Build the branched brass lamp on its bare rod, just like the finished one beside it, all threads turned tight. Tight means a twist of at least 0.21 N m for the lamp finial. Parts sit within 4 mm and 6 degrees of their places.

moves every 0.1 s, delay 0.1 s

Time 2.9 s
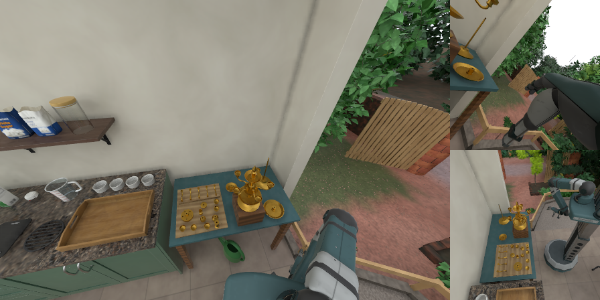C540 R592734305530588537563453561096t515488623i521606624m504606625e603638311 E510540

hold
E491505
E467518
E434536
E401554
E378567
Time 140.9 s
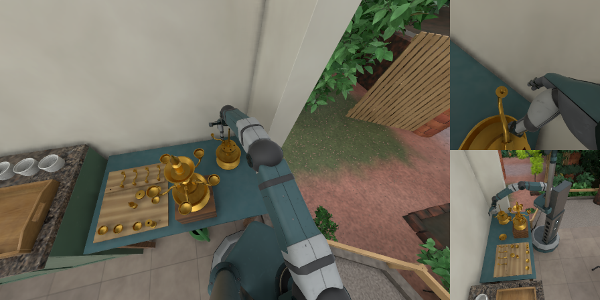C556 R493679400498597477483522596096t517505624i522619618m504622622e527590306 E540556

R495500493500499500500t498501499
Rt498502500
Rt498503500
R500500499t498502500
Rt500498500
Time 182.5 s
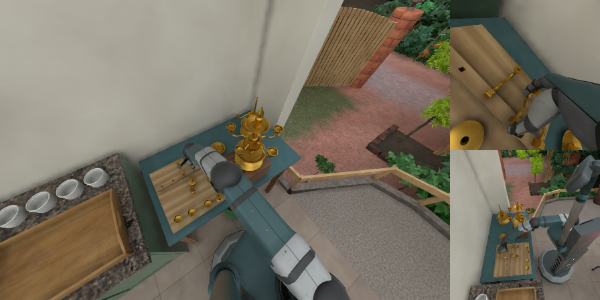C556 R445711365516597483440523576078t515504624i521590626m504605624e500604295 E540556

Rt501522499i499492501m500489502
Rt501519499i499490501m501490502
Rt500518499i499492500m501489502
Rm501488502
hold
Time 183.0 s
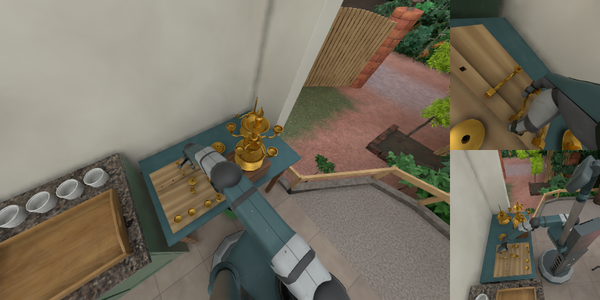C556 R445711365516597482440524576072t516507625i521581627m504607624e500604295 E540556

R500500500
R500499501499500500500
R500498501
R500496500500500500500
R500494500
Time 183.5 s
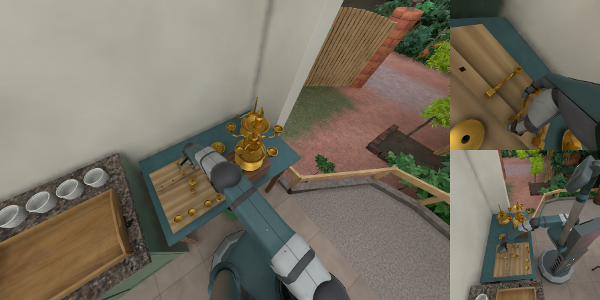C556 R445711365516597482440525576071t516507625i520579626m504606624e500604295 E540556

R500494500
hold
Rt498518499
hold
R500499500
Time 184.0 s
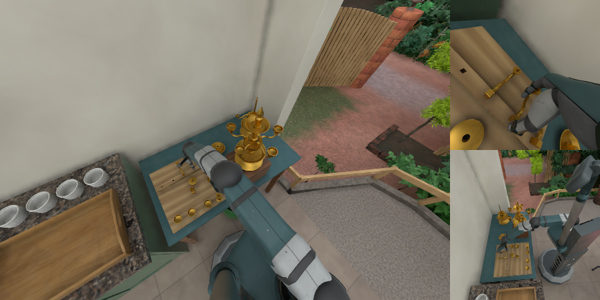C556 R445709365516597482440524576071t515507625i520579626m504606624e500602295 E540556

R500498500
R500494500
R501490500
R501484501
R501478501
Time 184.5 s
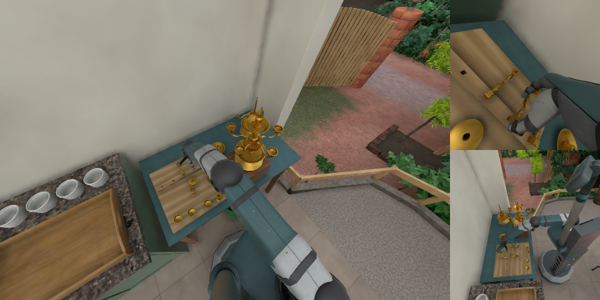C556 R445706365516597482440524576071t515507625i520579626m504606624e501601295 E540556

R504468502500501500500
R509458503500502500500
R514449505500503500500
R518443508500503500500
R520442509500504500500
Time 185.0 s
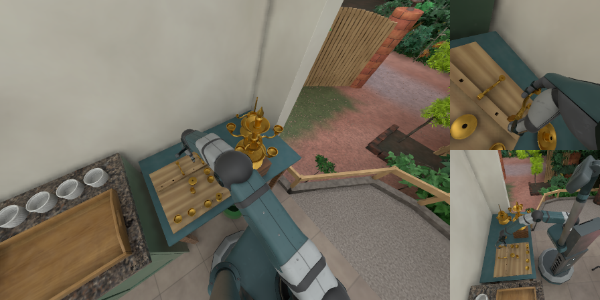C556 R450682367515597482443524579071t515507625i520579626m504606624e506581292 E540556

R521442509499504500500
R521442510499504500500
R521443510500504500500
R522443510500504500500
R522443510500504500500
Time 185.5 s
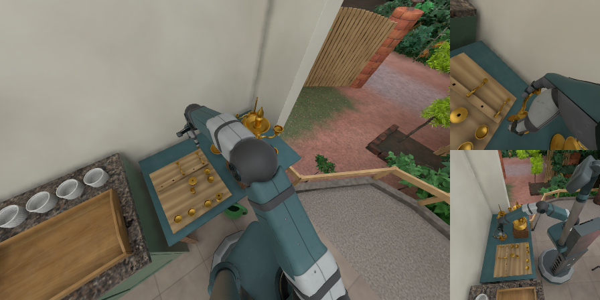C556 R460654372513597481449523582071t515507625i520579626m504606624e513568289 E540556

R523443510500504500500
R523443510500504500500
R522443510500504500500
R521446510500504500500
R518454508500503500500t498518498m502488502
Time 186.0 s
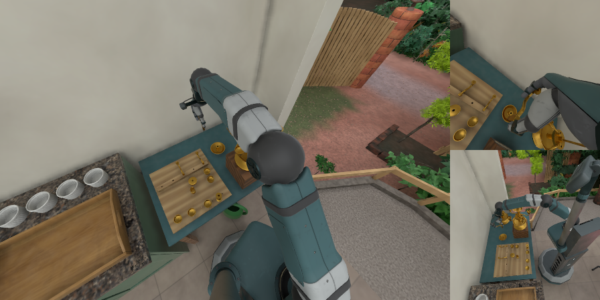C556 R472623377511597480455523586071t515507625i520579626m504606624e521558285 E540556

R515463507500502500500
R510475505500502500500
R507485503
R504493501
hold
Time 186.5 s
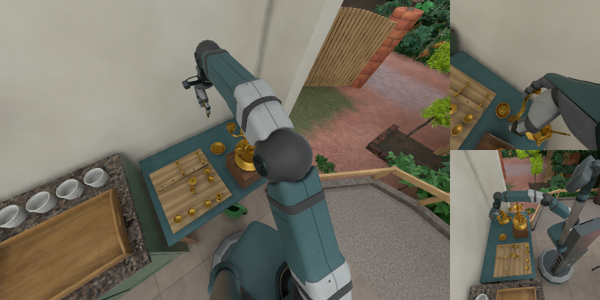C556 R478608380510597480458523588071t514507624i520579626m505606624e524557285 E540556

hold
hold
B501500497
B505500488
B510500474
B515499459
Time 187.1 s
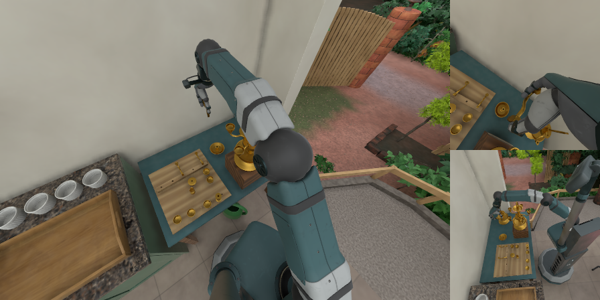C556 R478607380511597480458523588071t514507624i520579626m505606624e526557287 E540556

R503500501 B519499448
B523499439
R501499500 B526498433
Rt500518499m499488502 B527498427
R502500501 B528498427
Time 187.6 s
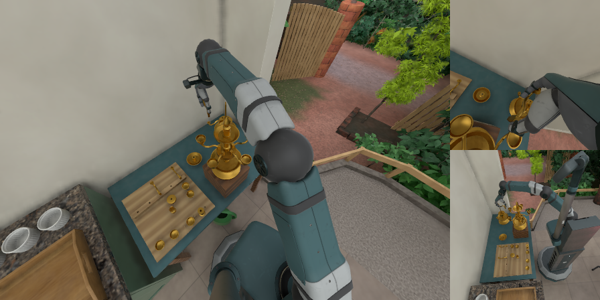C556 R479607380511597480458523588071t514507624i520579626m505606624e525557286 E540556

B528498428
B526498431
B523498437
B521499446
R499499498500500500500 B517499457
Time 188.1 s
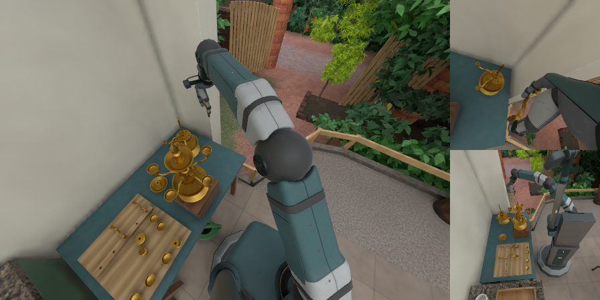C556 R478608380511597480458523588071t515507624i520579626m504606624e526557287 E540556

B512499469
R499499499 B507500481
B503500495
R499499498 B506500507
R499499499 B513500518
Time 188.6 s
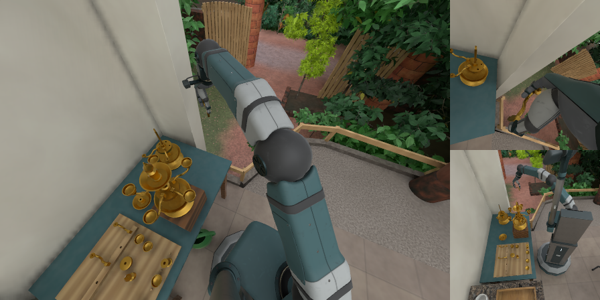C556 R478608380511597480458523588071t515507624i520579626m504606624e524558286 E540556

B522500528
R501501502 B529501538
B536501549
R499499499 B542502557
R500499500 B548503563
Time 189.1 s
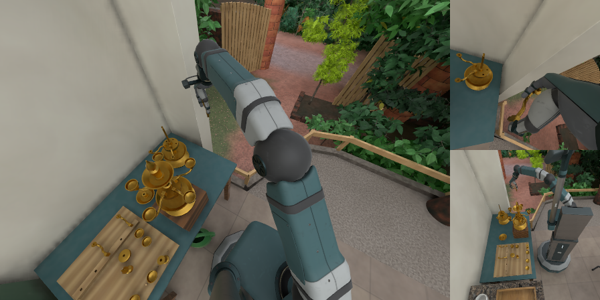C556 R478607380511597480458523588071t515507624i520579626m504606624e524558288 E540556

B553503569
B557504573
R500500500 B559504578
B561505579
B562505579
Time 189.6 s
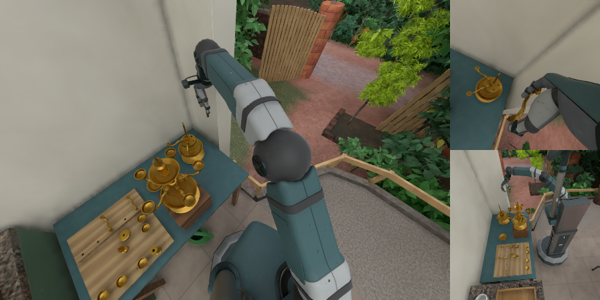C556 R477607379511597480458523588071t515507624i520579626m504606624e524558286 E540556

B562505579
R500500500 B560505577
B558504574
B554504568
B550504563
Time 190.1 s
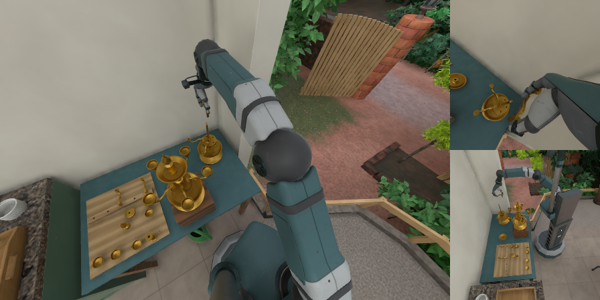C556 R477608379511597480458523588071t515507624i520579626m504606624e524557287 E540556

B545503556
B539502547
R501499500 B531502540
B524502532
B517501520
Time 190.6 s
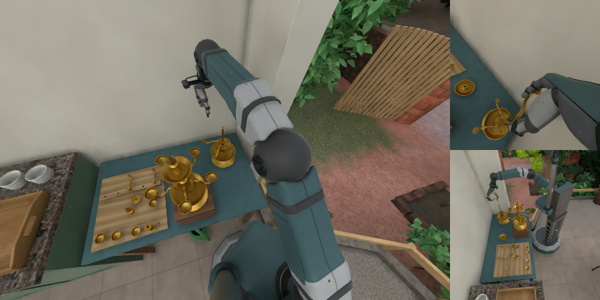C556 R477608379510597479458523588071t515507624i520579626m504606624e524558285 E540556

B509501509
R502500500
R501499499t499518498m502488502
hold
hold
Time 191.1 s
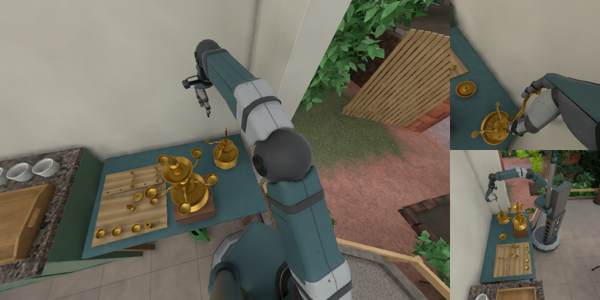C556 R478607380511597480458523588071t515507624i520579626m504606624e524557286 E540556

hold
hold
hold
hold
hold
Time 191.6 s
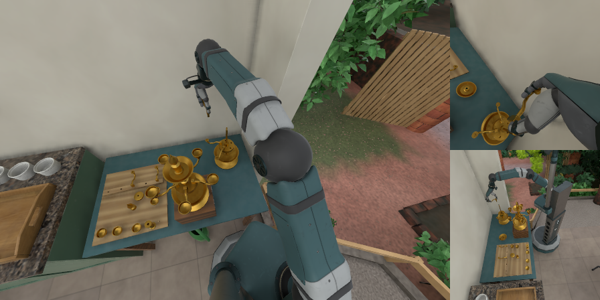C556 R478607380511597480458523588071t515507624i520579626m505606624e524557286 E540556

R501504502 B500500500
R503509505500501500500
R505518509500502500500
R508527514500502500500
R511538519500503500500
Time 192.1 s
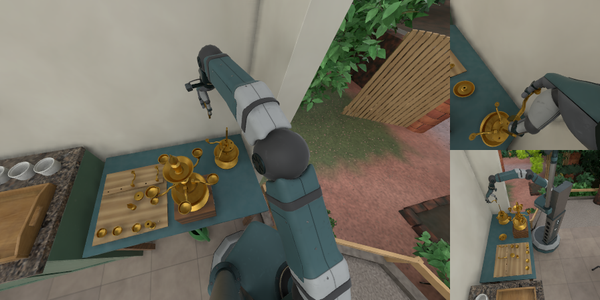C556 R480615384510597479460523589071t515507624i520579626m505606624e524561289 E540556

R513545522500504500500
R514550523500504500500
R516551523501504500500
R518551521501504500500
R520551517500504500500
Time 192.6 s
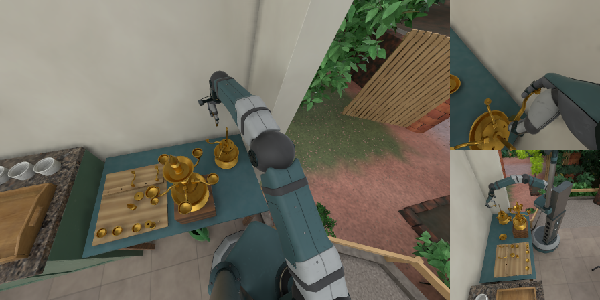C556 R487639394509597478466523591071t515507624i520579626m505606624e525571297 E540556

R523551510500504500500
R524549502501504500500
R520541498501503500500
R512533496501502500500t500518499m499488502
R506523498
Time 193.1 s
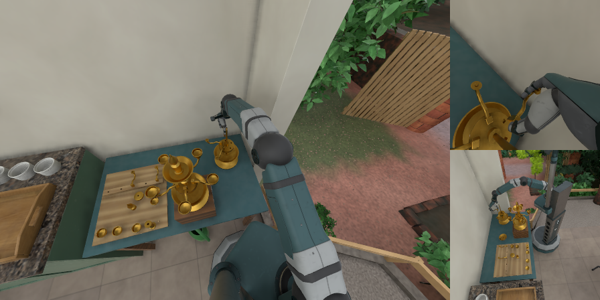C556 R498667397507597478472523593071t515507624i520579626m505606624e529580302 E540556

R503514499
R501506499
hold
R500499500
hold
hold
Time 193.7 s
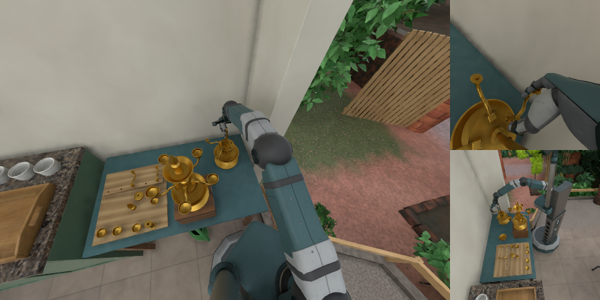C556 R498671397507597478473523593071t515507624i520579626m503606624e529581303 E540556

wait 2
R500501500
R500503500
R500504500499500500500
R500504500
R500504500t499518499m502488503
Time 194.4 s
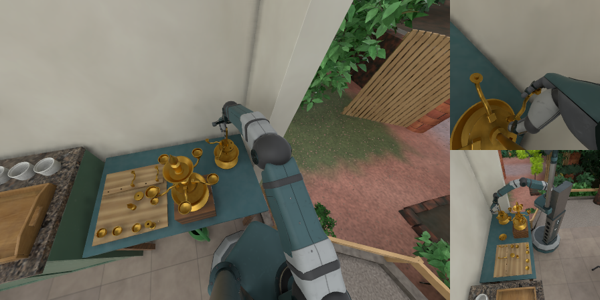C556 R498672397507597477473524593070t515507624i520579626m503606624e529582304 E540556

R501504500
R501505500
R500505500
R500505500
R500503500
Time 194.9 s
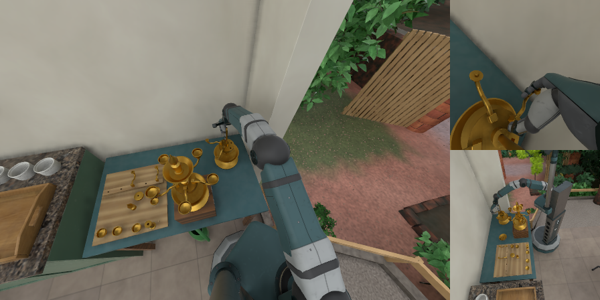C556 R498675397507597477473524593071t515507624i520579626m505606625e529584304 E540556

hold
hold
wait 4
Rt500496500i501509500m500510498
Rt500494500i500508500
Rt500492500i501510500m500510498
